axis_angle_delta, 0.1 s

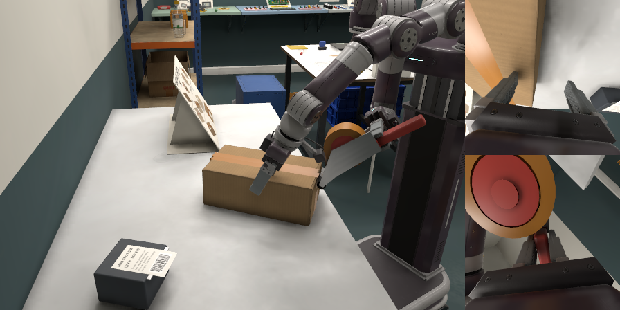R 406 193 986, 78 63 -1, -36 44 -82, 27. L 658 55 890, 22 -36 -91, 82 57 -3, 94. Base. Camera 1206 796 1397, -47 -77 -43, -85 53 -1

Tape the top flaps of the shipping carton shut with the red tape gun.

right position: 0.3 -0.6 -2.0; rotation: -0.81 -0.57 -0.16 3.5; gripper: 0.0
left position: 0.1 0.0 -0.6; rotation: 0.77 -0.64 -0.08 1.0; gripper: 9.4
base: 0.0 0.0 0.0
